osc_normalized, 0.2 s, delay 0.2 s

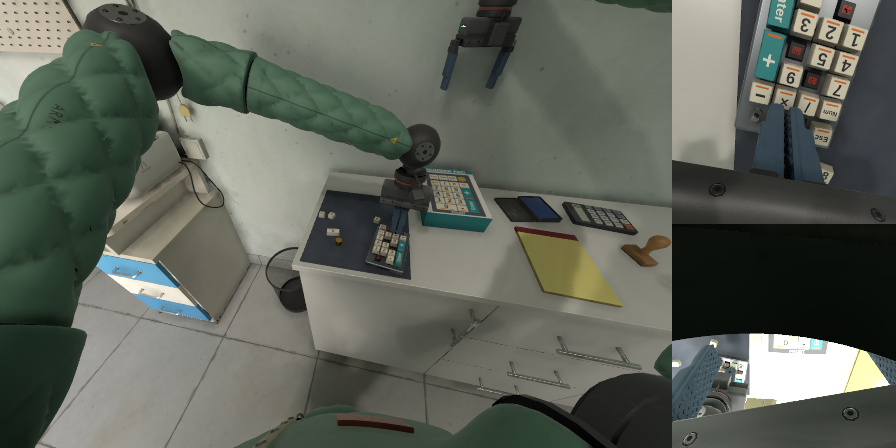R 740 -406 326, 0 0 -100, 0 -100 0, 110. L 530 -213 48, -19 9 -98, 41 91 0, 3. Camera 140 -12 466, 71 -8 -70, -11 -99 0

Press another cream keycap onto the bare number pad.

[0.006, -0.005, -0.005, 0.002, 0.004, -0.001, -1.00, 0.047, 0.016, 0.062, -0.005, -0.002, -0.025, 0.69]
